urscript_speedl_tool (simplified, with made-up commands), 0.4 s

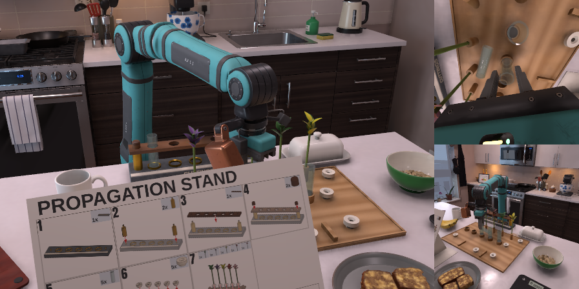R 71 493 874, 0 100 0, 63 0 -78, 36. Camera 582, 0 42 91, 100 1 0

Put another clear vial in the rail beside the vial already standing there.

speedl(in_tool([0.000, -0.001, -0.001, 0.00, 0.00, 0.00]), a=5)
rq_move(186)
